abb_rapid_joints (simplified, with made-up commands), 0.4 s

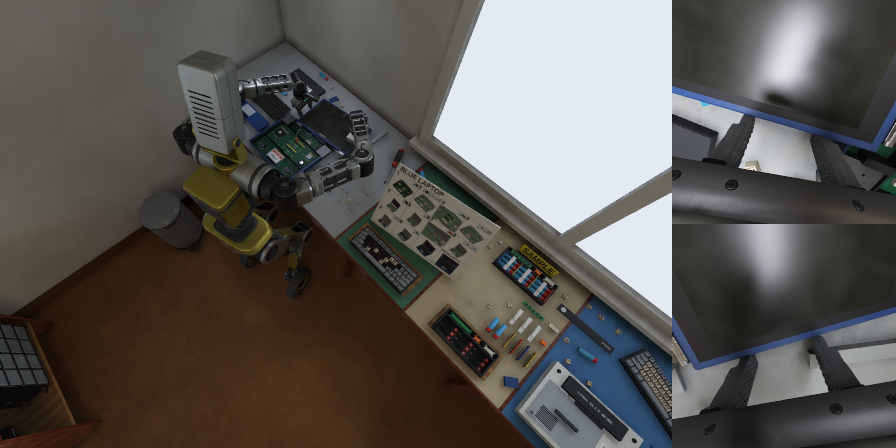R joints 85 32 -102 70 86 -69 -43, 566 -210 28, 12 0 -99, 98 -13 12, 60. L joints 82 13 -98 47 87 -72 -62, 610 127 30, 12 0 -99, -98 13 -12, 60. Torso joints 346. Base. Camera -297 -665 1268, 34 24 -91, 54 -84 -2
T_ROB_R: MoveAbsJ [84.6,32.4,-102.0,70.1,86.0,-69.1,-42.9], v10, fine, tool0;
T_ROB_R: g_MoveTo 59.7;
T_ROB_L: MoveAbsJ [82.2,12.8,-97.9,46.6,86.9,-72.2,-62.2], v10, fine, tool0;
T_ROB_L: g_MoveTo 59.9;
Set_torso [346.5];
Set_base [0.0,0.0,0.0];

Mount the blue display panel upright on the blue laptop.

T_ROB_R: MoveAbsJ [85.1,30.5,-102.8,69.2,88.0,-67.8,-43.9], v40, fine, tool0;
T_ROB_L: MoveAbsJ [81.7,11.5,-96.7,46.4,87.8,-71.6,-63.0], v50, fine, tool0;
T_ROB_L: g_MoveTo 59.8;
Set_base [0.1,-0.1,0.0];
